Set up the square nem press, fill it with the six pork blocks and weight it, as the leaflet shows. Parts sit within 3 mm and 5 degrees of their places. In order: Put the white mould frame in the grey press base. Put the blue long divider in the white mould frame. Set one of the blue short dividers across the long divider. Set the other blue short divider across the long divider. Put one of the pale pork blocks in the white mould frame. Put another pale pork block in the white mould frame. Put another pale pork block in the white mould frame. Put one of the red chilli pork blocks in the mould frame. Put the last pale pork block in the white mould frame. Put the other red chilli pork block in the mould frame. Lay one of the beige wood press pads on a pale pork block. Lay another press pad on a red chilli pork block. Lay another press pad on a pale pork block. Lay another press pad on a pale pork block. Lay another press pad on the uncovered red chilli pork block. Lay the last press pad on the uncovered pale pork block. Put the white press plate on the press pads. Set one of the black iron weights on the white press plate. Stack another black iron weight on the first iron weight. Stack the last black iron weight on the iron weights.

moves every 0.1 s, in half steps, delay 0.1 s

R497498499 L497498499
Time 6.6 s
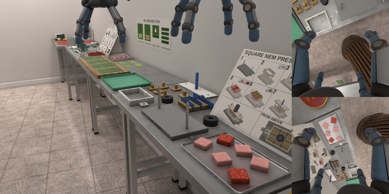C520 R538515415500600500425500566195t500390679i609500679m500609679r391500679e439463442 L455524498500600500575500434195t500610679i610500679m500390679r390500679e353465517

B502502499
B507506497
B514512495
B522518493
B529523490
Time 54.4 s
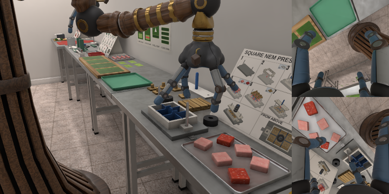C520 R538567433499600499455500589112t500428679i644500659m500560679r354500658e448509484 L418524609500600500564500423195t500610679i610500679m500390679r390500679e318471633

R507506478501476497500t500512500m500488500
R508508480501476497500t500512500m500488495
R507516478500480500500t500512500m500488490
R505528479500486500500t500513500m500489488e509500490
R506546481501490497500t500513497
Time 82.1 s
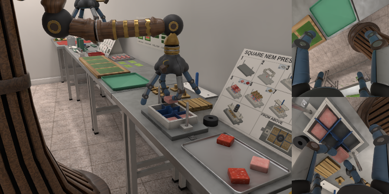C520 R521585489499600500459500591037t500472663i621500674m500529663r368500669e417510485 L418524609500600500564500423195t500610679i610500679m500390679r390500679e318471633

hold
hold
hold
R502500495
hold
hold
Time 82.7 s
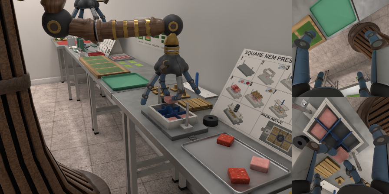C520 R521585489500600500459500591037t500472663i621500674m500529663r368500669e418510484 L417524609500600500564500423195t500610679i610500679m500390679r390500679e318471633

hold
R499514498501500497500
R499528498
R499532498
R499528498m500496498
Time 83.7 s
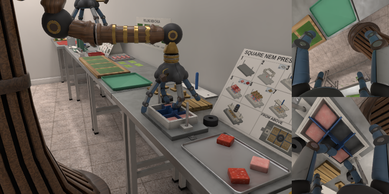C520 R521593489500600500459500591038t500472663i621500674m500529663r368500669e418510484 L417524609500600500564500423195t500610679i610500679m500390679r390500679e318471633

Ri516500490m500504500r493500494
Rt500497500i519500488r494500495
Ri516500489r495500496
Ri511500492r494500495
Ri506500495r487500489
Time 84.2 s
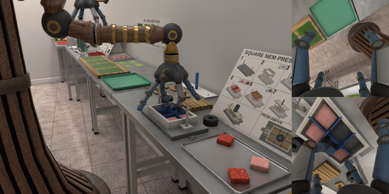C520 R521593489501600500459500591048t500466663i639500663m500534663r366500668e417510484 L417524609500600500564500423195t500610679i610500679m500390679r390500679e318471633

R499496498i504500497r489500490
R499476496t500502499i499500500m500497498r491500493
R500452494t500501500i501500499m500499500r494500494e500498506
R503426484500502500500t500502499i499500501m500497499r496500496e504498505
R508414469500504500500t500502498i495500504m500496498r502500502e513502493
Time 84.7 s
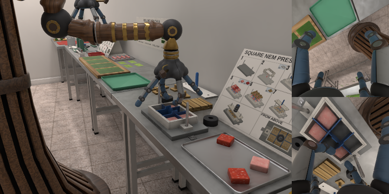C520 R521588489501600500459500591045t500467663i644500659m500532662r357500660e417510485 L417524609500600500564500423195t500610679i610500679m500390679r390500679e318471633

R518424445501508502500t500499500i501500499m500501500r498500498e526506482
R526444423501514502500t500499501e538510469
R530466406501516502500e543514447
R532486399501514502500r495500496
R534496399500512500500r495500496
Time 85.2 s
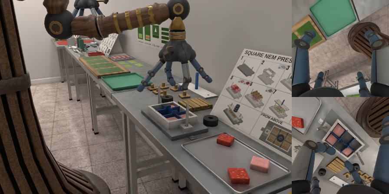C520 R526570473501600500468500595046t500467663i645500658m500532662r359500662e422511479 L417524609500600500564500423195t500610679i610500679m500390679r390500679e318471633

R531498398500512500500
R532498399500512500500
R534500399500514500500
R532500399500514500500
R532500399500512500500
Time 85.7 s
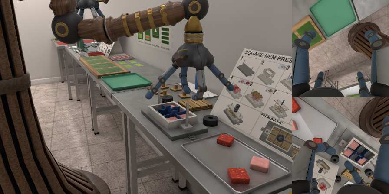C520 R535570446500600500479500598046t500467663i646500657m500533662r354500658e433513465 L417524609500600500564500423195t500610679i610500679m500390679r390500679e318471633

R532504399500512500500
R532510399500514500500
R532518404499514498500
R530528406499512498500
R527538410499512498500e540488456
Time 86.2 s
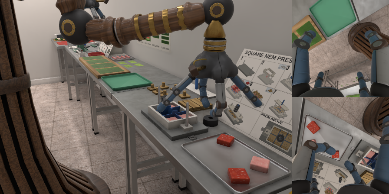C520 R544573418500600500492500600046t500467663i646500657m500533662r354500657e445511448 L418524609500600500564500423195t500610679i610500679m500390679r390500679e318471633

R526544412499512498500
R525552417499510498500
R524556419499510498500
R524556424497510499500
R522552431497510497500
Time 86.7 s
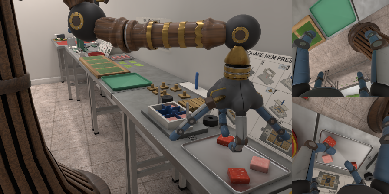C520 R551586395499600501503499600046t500467663i646500657m500533662r354500657e456507435 L418524609500600500564500423195t500610679i610500679m500390679r390500679e318471633

R514546455
R503538480499504498500
R499522496
hold
hold
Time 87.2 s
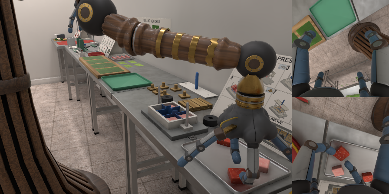C520 R555597384499600501508499600046t500467663i646500657m500533662r354500657e464503427 L418524609500600500564500423195t500610679i610500679m500390679r390500679e318471633

hold
hold
hold
hold
R496498501
hold
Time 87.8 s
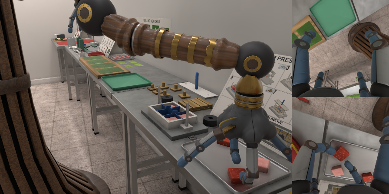C520 R555598384500600500508500600046t500467663i646500657m500533662r354500657e463503428 L418524609500600500564500423195t500610679i610500679m500390679r390500679e318471633

R498498501
hold
hold
R498506501
R496514501t500502500m500498501
R496512501t500507500m500492501
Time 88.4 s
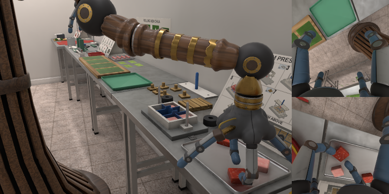C520 R555599384500600500508500600046t500467663i646500657m500533662r354500657e463503428 L418524609500600500564500423195t500610679i610500679m500390679r390500679e318471633

R498506501t500500499m500499500
Rt500503498i496500504m500494497r503500502
R498500501t500502499i500500501m500498499r501500500
Rt500505499i497500503m500495498r503500503
Rt500505499i494500505m500494498r507500505
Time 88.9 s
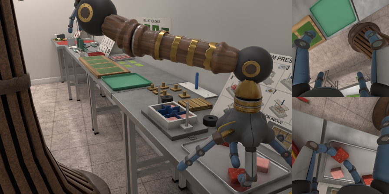C520 R555600385500600500508500600038t500471662i645500658m500529662r356500659e464503428 L418524609500600500564500423195t500610679i610500679m500390679r390500679e318471633

Ri492500507
Ri493500505r509500507
R498496501i495500503r504500503
R496480501i497500502
R494460506499498498500i493500504r499500499
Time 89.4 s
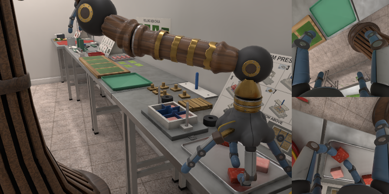C520 R554600385500600500508500600037t500472663i634500667m500528663r369500670e464503428 L418524609500600500564500423195t500610679i610500679m500390679r390500679e318471633

R485452529500494500500i492500505
R472454552500492500500
R464454572500488500500i493500504
R459452582500486500500
R457452583499486503500
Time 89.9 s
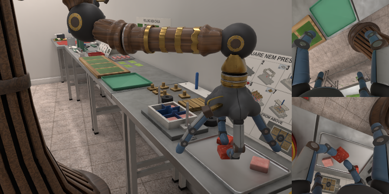C520 R549587397501600500501500600037t500472663i624500673m500528663r373500672e454508437 L418524609500600500564500423195t500610679i610500679m500390679r390500679e318471633

R457452583501486502500
R459452582501486502500
R459452582501486502500
R458454585501486502500
R456456586501486502500
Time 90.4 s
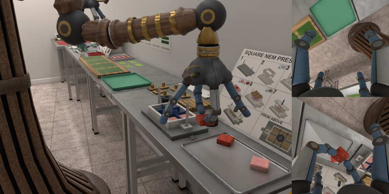C520 R538574420501600499488501599037t500472663i622500674m500528663r373500672e441512454 L418524609500600500564500423195t500610679i610500679m500390679r390500679e318471633

R457462588501486502500
R456468590501486502500e459500551
R454478593501486502500e457498553
R454484591501486502500e454496550
R454492593501484502500e452492545
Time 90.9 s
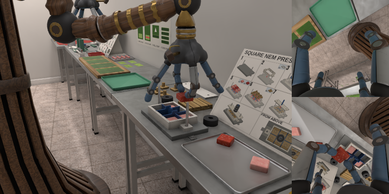C520 R526566445501600499475501597037t500472663i622500674m500528663r373500672e428513469 L418524609500600500564500423195t500610679i610500679m500390679r390500679e318471633

R456502592501484502500e452490543
R457520588503484501500e450488539
R460540578503484501500e453488534
R471564555500488500500e464490524
R484582531500494500500e479494512
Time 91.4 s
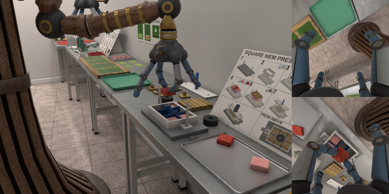C520 R515571469500600500461500592037t500472663i622500674m500528663r373500672e414510481 L417524609500600500564500423195t500610679i610500679m500390679r390500679e318471633

R494574513e493498505
R498552501
R499526496
hold
hold
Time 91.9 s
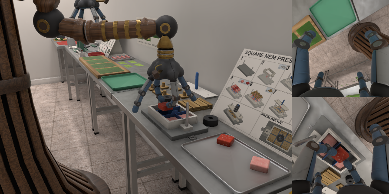C520 R514586471500600500460500592037t500472663i622500674m500528663r373500672e411509483 L418524609500600500564500423195t500610679i610500679m500390679r390500679e318471633

hold
R499500498500498500500
hold
R501506497
R502518499
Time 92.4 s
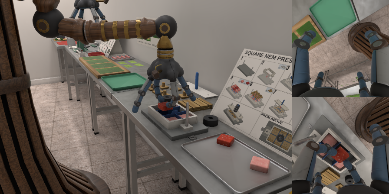C520 R514586472500600500459501591037t500472663i622500674m500528663r373500672e411509483 L417524609500600500564500423195t500610679i610500679m500390679r390500679e318471633

R500528500
R499532498
R501526496t500502499m500497499r497500498
R499514496t500499500m500499500r499500500
R499504498m500501500
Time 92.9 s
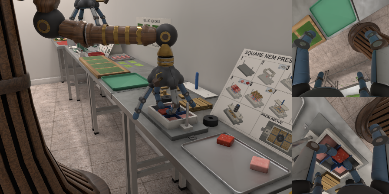C520 R514593472500600500459500591037t500472663i622500674m500528663r373500673e411510481 L417524609500600500564500423195t500610679i610500679m500390679r390500679e318471633

R499502498t500498500m500502500
Rt500497500i503500498m500504500r497500498
Rt500495500i513500492m500505500r490500493
Ri516500489r487500491
Ri516500489r489500492
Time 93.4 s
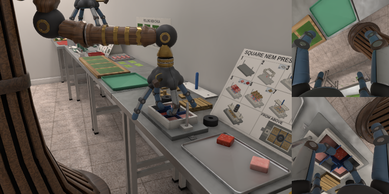C520 R514593472500600500459501591045t500467663i629500670m500532663r368500669e411509481 L417524609500600500564500423195t500610679i610500679m500390679r390500679e318471633

Ri512500491r492500493
Ri508500494r495500495
Ri505500496r494500495
hold
hold
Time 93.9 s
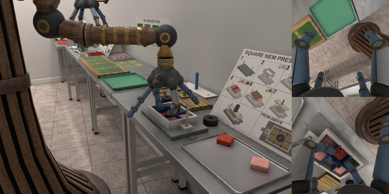C520 R514593472500600500459501591048t500466663i644500659m500534663r355500659e411509481 L417524609500600500564500423195t500610679i610500679m500390679r390500679e318471633

R501500496i501500499
hold
hold
hold
R501474497500502500500t500501500m500499499e501498508
R502444495t500503499i495500504m500495498r503500503
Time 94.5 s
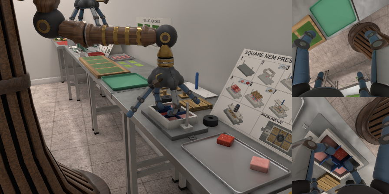C520 R514593471500600500459500591048t500466663i646500658m500534663r354500658e411510481 L417524609500600500564500423195t500610679i610500679m500390679r390500679e318471633

R510420486500506500500t500501500i500499500m500499500r501500500
R522410471500510500500i501500499r500500499
R539422450503520501500r498500498e548512474
R554448432503530501500
R564474418501534502500
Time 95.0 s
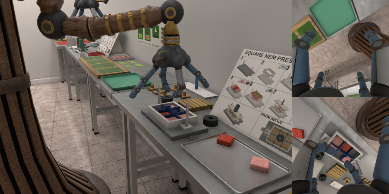C520 R520572464501600500471501596046t500467663i646500658m500532663r354500657e416510480 L417524609500600500564500423195t500610679i610500679m500390679r390500679e318471633

R569492414501532502500
R568504412500530500500
R568512412502530499500
R567520414502528499500
R565526415499528498500
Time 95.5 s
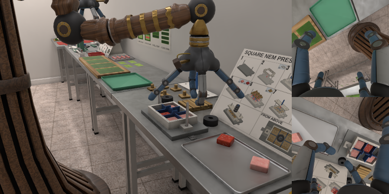C520 R539573440499600500501500600046t500467663i646500657m500532663r354500657e436513461 L418524609500600500564500423195t500610679i610500679m500390679r390500679e318471633

R564532418499528498500
R564538418501528497500e562484429
R564540418501528497500
R562540418499528498500
R564540422499526496500
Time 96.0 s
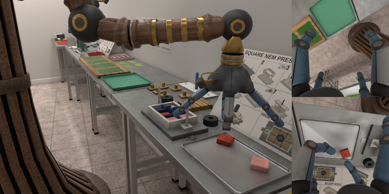C520 R557583417499600500527500596046t500467663i646500657m500532663r354500657e454509441 L418524609500600500564500423195t500610679i610500679m500390679r390500679e318471633

R562540423499526496500
R559538426501526497500
R552536433501524496500
R535534456499516496500
R516532479
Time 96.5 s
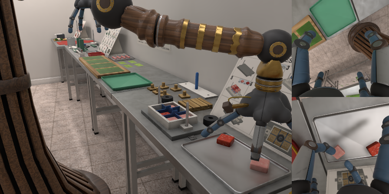C520 R572594398499600501550500587046t500467663i646500657m500532663r354500657e475498426 L418524609500600500564500423195t500610679i610500679m500390679r390500679e318471633

R502520495
R498504501499500496500
hold
hold
R498500501
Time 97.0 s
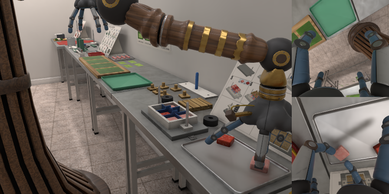C520 R574597396500600500551500586046t500467663i646500657m500532663r354500657e478496425 L418524609500600500564500423195t500610679i610500679m500390679r390500679e318471633

hold
R498504501
R496512501
R496514501500502500500t500505500m500495500
R496508501t500510500
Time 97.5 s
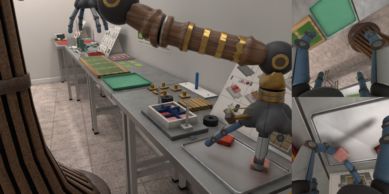C520 R574600396500600500551500586046t500467663i646500657m500532663r354500657e479496425 L418524609500600500564500423195t500610679i610500679m500390679r390500679e318471633

R498502501500500500500t500507500m500495500
Rt500501499m500498499
Rt500502497i497500503m500494496r503500503
Rt500503496i492500506m500493495r507500506
Rt500504497
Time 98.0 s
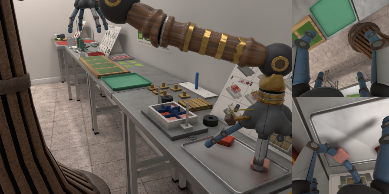C520 R574601396500600500551500586039t500471663i645500658m500530663r355500658e480495425 L418524609500600500564500423195t500610679i610500679m500390679r390500679e318471633

Ri492500506m500494497r508500506
Ri492500506r508500506
R496488501i492500505r508500506
R494466502i492500505r508500505
R486448514500496500500i492500505r508500505
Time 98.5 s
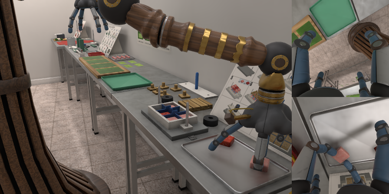C520 R573599397500600500551500586037t500472663i631500668m500529663r367500668e479495425 L418524609500600500564500423195t500610679i610500679m500390679r390500679e318471633

R472442535500488500500r507500504e450528516
R457440553500482500500i495500503r507500504
R452434562500480500500i495500503r506500503
R449434565501478502500
R448438567501478502500
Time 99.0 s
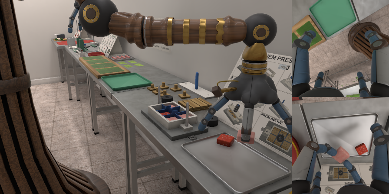C520 R565582408501600500539500592037t500472663i623500673m500529663r377500674e464504432 L418524609500600500564500423195t500610679i610500679m500390679r390500679e318471633

R445446571501478502500
R441454574501478504500
R439462579501476504500
R438472582499474503500
R436484582499472503500
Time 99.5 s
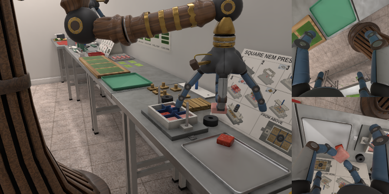C520 R550569428501600500519500598037t500472663i622500674m500529663r378500674e449511447 L418524609500600500564500423195t500610679i610500679m500390679r390500679e318471633

R437492584501472502500
R437498584501474502500
R434500583501476502500
R434500583501474502500e441498566
R436500582501474502500e441494566
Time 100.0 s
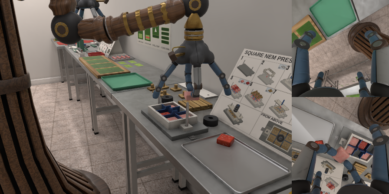C520 R533568451501600500494500600037t500472663i622500674m500529663r378500674e432513465 L418524609500600500564500423195t500610679i610500679m500390679r390500679e318471633

R438500582501476502500
R438502582499476503500
R437508580498476501500
R438520577500474500500e436482542
R449540565501476502500e446484534
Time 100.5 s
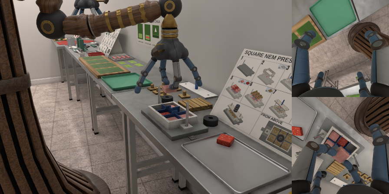C520 R516569474501600499470501595037t500472663i622500674m500529663r378500674e414510480 L417524609500600500564500423195t500610679i610500679m500390679r390500679e318471633

R464564547501480502500
R480570526502488499500
R490560508502496499500
R497538499
R499516496500500500500
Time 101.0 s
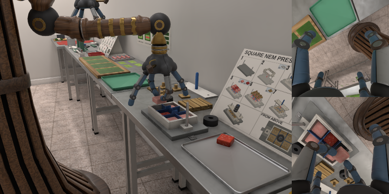C520 R509585484500600500459500591037t500472663i622500674m500529663r378500674e405508485 L418524609500600500564500423195t500610679i610500679m500390679r390500679e318471633

R499502498
hold
hold
R501514497e502500506
R501528497
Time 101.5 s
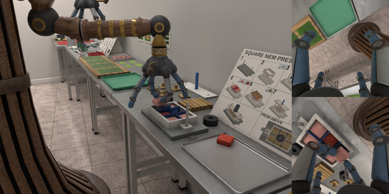C520 R509586484500600500458501591037t500472663i622500674m500529663r378500674e405508484 L417524609500600500564500423195t500610679i610500679m500390679r390500679e318471633

R499532498
R501526496t500502499m501496498
R499518496t500501500m500498500
R499508498t500499500m500501500
Rt500498500m500502500
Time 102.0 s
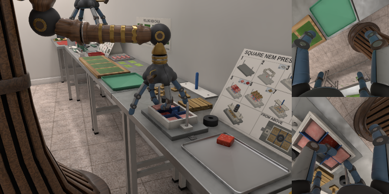C520 R509593484500600500458500591037t500472663i622500674m500529663r378500674e406508484 L417524609500600500564500423195t500610679i610500679m500390679r390500679e318471633

Rt500497500m500503500
Rt500495500i508500496m500504500r492500496
Ri515500491r485500491
Ri518500488r482500488
Ri515500489r485500489
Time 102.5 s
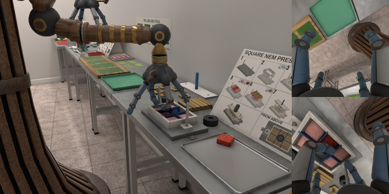C520 R509593484500600500458500591047t500466663i631500669m500533663r369500669e406508484 L417524609500600500564500423195t500610679i610500679m500390679r390500679e318471633

Ri511500492m500501500r489500492
Ri507500495r493500495
R499496498i504500497m500499500r496500497
R499476498t500501500m500499500
R499452496502498499500e496498506
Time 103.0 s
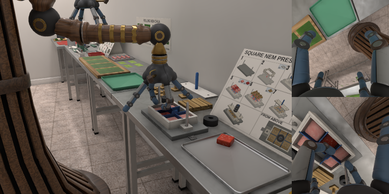C520 R509592484500600500459500591048t500466663i646500658m500533663r355500658e406508484 L417524609500600500564500423195t500610679i610500679m500390679r390500679e318471633

R502426495502496499500e498498505
R506410492500494500500e506502498
R518406479500490500500i502500498e522508484
R533416463502486499500e542514470
R551438446502478499500e560518460
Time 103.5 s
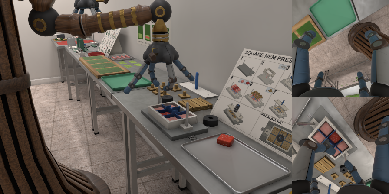C520 R512570481502600500453501588046t500467663i644500659m500533663r354500658e406508484 L417524610500600500564500423195t500610679i610500679m500390679r390500679e318471633

R563460433504472499500e573520449
R569480426504470499500e577518443
R571492424504470499500e577514443
R572500421504472499500e575510443
R571506424503472497500
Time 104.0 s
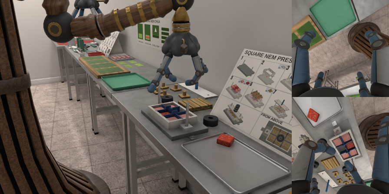C520 R529563463502600503431499573046t500467663i644500659m500533663r354500658e424512471 L418524609500600500564500423195t500610679i610500679m500390679r390500679e318471633

R569516426503472497500
R567526427503472497500
R562542431502474495500
R558556437502478495500
R551568446502482495500
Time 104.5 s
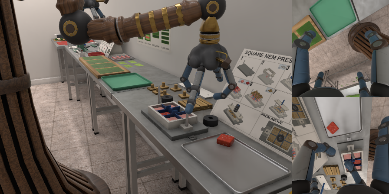C520 R548571444503600507415499552046t500467663i644500660m500533663r354500658e442512456 L418524609500600500564500423195t500610679i610500679m500390679r390500679e318471633

R546574450502482495500
R541578456501482496500
R538576459501484496500
R524564472501490496500
R511548488501496496500
